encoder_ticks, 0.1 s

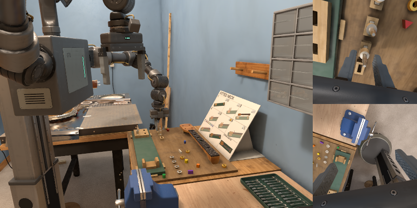R joints 152 39 -124 130 -68 41 -142, 381 -279 1342, 0 0 -100, -70 -72 0, 110. L joints 87 53 -122 104 -57 -9 62, 446 397 946, 0 0 -100, 98 22 0, 32. Torso joints 904. Base. Camera 502 -921 1417, -5 97 -23, 100 4 -4
3781,2496,633,3526,1276,2514,438,110,3041,2647,659,3230,1401,1940,2748,32,904,0,0,2048

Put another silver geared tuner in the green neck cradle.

3781,2496,633,3526,1276,2514,437,110,3014,2640,659,3209,1423,1931,2733,32,905,0,0,2048
